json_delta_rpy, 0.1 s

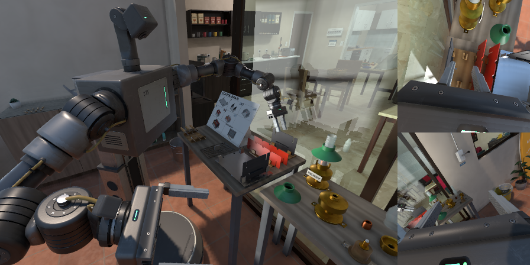R 443 -431 359, 93 32 -17, 28 -94 -21, 110. L 666 404 165, 34 -34 -87, -71 -71 0, 40. Base. Camera 505 -621 634, -28 85 -45, 96 29 -4

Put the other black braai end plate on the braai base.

{"left": {"position": {"x": 9.3, "y": 9.4, "z": -7.6}}}
